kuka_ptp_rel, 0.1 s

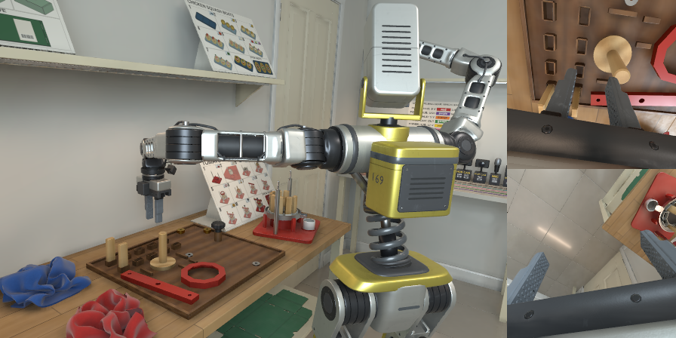R joints -22 143 53 83 -42 108 -144, 378 -244 518, 0 0 -100, 0 100 0, 110. L joints 69 98 -79 87 -86 80 -66, 306 591 152, 0 -1 -100, -82 -57 0, 36. Torso joints 465. Base. Camera -788 583 522, 95 -26 -20, -26 -97 4

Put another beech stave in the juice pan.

L: PTP_REL {A1 2.14, A2 0.22, A3 -3.09, A4 -4.35, A5 0.74, A6 -0.46, A7 -3.22}
